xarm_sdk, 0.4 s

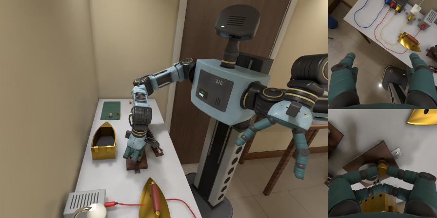R 484 -24 39, 8 -9 -99, 77 63 0, 10, tips 19 -14 108, 19 13 108, -19 6 105, -19 -4 104. L 316 375 318, 43 8 -90, 27 -96 3, 112, tips 19 66 131, 19 -66 131, -19 -66 131, -19 66 131. Base. Camera 720 497 583, -51 -73 -46, -84 53 10
right.set_servo_cartesian([483.8, -24.2, 39.5, 180.0, 6.9, 129.4])
right.set_gripper_position(80)
right.move_thumb(18.5, -13.5, 107.7)
right.move_index(18.6, 13.1, 107.7)
right.move_middle(-18.6, 5.6, 104.8)
right.move_ring(-18.6, -4.5, 104.1)
left.set_servo_cartesian([315.8, 375.5, 317.8, 177.8, -25.6, 16.4])
left.set_gripper_position(850)
left.move_thumb(18.6, 66.1, 131.0)
left.move_index(18.6, -66.1, 131.0)
left.move_middle(-18.6, -66.1, 131.0)
left.move_ring(-18.6, 66.1, 131.0)
base.move(0.0, 0.0, 0.0)

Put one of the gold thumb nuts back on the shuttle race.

right.set_servo_cartesian([460.1, -25.9, 38.0, 180.2, 7.3, 64.8])
right.set_gripper_position(0)
right.move_thumb(18.5, -2.3, 100.3)
right.move_index(18.6, -4.7, 92.7)
right.move_middle(-18.6, -4.4, 96.7)
right.move_ring(-18.6, 4.6, 96.1)
left.set_servo_cartesian([315.7, 375.8, 317.6, 177.8, -25.6, 16.3])
base.move(0.0, 0.1, 0.0)
